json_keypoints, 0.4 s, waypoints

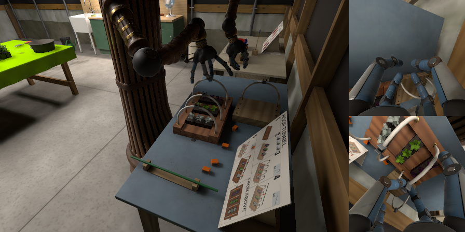R 438 99 1041, 31 10 -94, -38 92 -3, 11, tips 0 -16 178, 115 0 177, -1 14 177, -115 0 177. L 430 464 999, 35 22 -91, 21 93 30, 39, tips 0 30 179, 29 0 179, 0 -29 179, -29 0 179. Base. Camera 1027 -750 1510, -59 55 -58, 70 71 -4
{"right": {"points": [400.2, 86.1, 1154.0, 443.8, 84.4, 1041.1, 432.1, 112.8, 1040.4], "thumb": [0.0, -16.3, 178.1], "index": [115.2, 0.0, 177.5], "middle": [-0.7, 14.1, 177.0], "ring": [-115.1, 0.0, 177.1]}, "left": {"points": [388.5, 437.2, 1108.6, 436.2, 491.0, 1008.2, 423.7, 436.2, 990.2], "thumb": [0.0, 29.5, 178.8], "index": [29.0, 0.2, 179.0], "middle": [0.1, -29.1, 178.6], "ring": [-28.9, -0.2, 178.7]}, "base": [0.0, 0.0, 0.000]}

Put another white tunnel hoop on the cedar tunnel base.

{"right": {"points": [399.6, 86.0, 1126.7, 441.2, 89.3, 1013.7, 433.5, 107.7, 1013.2], "thumb": [0.0, -3.8, 170.5], "index": [115.1, 0.0, 177.6], "middle": [-0.9, -3.0, 166.8], "ring": [-115.3, 0.0, 177.0]}, "left": {"points": [388.1, 437.1, 1108.9, 435.8, 490.7, 1008.3, 423.4, 436.4, 990.5], "thumb": [0.0, 29.6, 179.4], "index": [28.7, 0.2, 179.0], "middle": [0.1, -29.0, 178.6], "ring": [-29.2, -0.2, 178.9]}, "base": [0.0, 0.1, 0.000]}
